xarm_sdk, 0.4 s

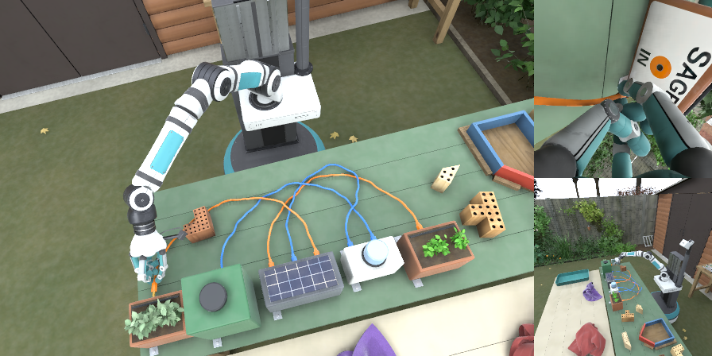R 767 -437 49, 73 -9 -68, 48 -64 60, 30, tips 0 30 96, 7 -5 147, 16 22 108, -10 7 149, 16 4 113. Base. Camera 1044 -46 1028, -48 -1 -88, 16 98 -10
arm.set_servo_cartesian([767.0, -436.5, 48.8, 138.5, -25.2, 57.2])
arm.set_gripper_position(162)
arm.move_thumb(0.0, 29.9, 96.0)
arm.move_index(6.6, -5.4, 147.4)
arm.move_middle(16.0, 21.8, 108.5)
arm.move_ring(-9.6, 7.4, 149.5)
arm.move_little(16.0, 4.3, 112.9)
base.move(0.0, 0.0, 0.0)

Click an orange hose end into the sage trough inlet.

arm.set_servo_cartesian([770.0, -416.0, 57.2, 140.4, -25.2, 66.5])
arm.set_gripper_position(82)
arm.move_thumb(0.0, 27.6, 100.5)
arm.move_index(-1.1, -1.2, 142.7)
arm.move_middle(16.4, 22.4, 108.7)
arm.move_ring(-3.0, 2.6, 146.0)
arm.move_little(18.6, 6.0, 107.0)
base.move(0.1, 0.0, 0.0)
